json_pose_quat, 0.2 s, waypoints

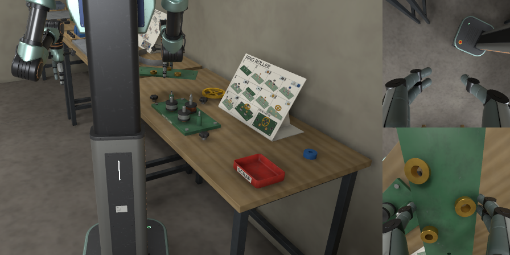R 505 -239 998, -1 -1 -100, 97 -26 -1, 114, tips 0 -66 146, 12 64 147, -12 65 147. L 285 271 1041, 0 0 -100, -95 -33 0, 55, tips 0 37 145, 12 -35 147, -12 -36 147. Base. Camera -1534 -87 1687, 89 -13 -45, -13 -99 3
{"right": {"position": [0.505, -0.239, 0.998], "rotation": [0.000, -0.794, -0.608, 0.005], "gripper": 0.114, "thumb": [0.000, -0.066, 0.146], "index": [0.012, 0.064, 0.147], "middle": [-0.012, 0.065, 0.147]}, "left": {"position": [0.285, 0.271, 1.041], "rotation": [0.000, -0.814, 0.580, -0.001], "gripper": 0.055, "thumb": [0.000, 0.037, 0.145], "index": [0.012, -0.035, 0.147], "middle": [-0.012, -0.036, 0.147]}, "base": [0.000, 0.000, 0.000]}

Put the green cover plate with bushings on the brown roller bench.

{"right": {"position": [0.530, -0.232, 0.985], "rotation": [0.002, -0.767, -0.642, 0.001], "gripper": 0.099, "thumb": [0.000, -0.039, 0.149], "index": [0.012, 0.042, 0.150], "middle": [-0.012, 0.042, 0.150]}, "left": {"position": [0.284, 0.271, 1.041], "rotation": [0.001, -0.814, 0.580, -0.001], "gripper": 0.056, "thumb": [0.000, 0.038, 0.145], "index": [0.012, -0.036, 0.147]}}
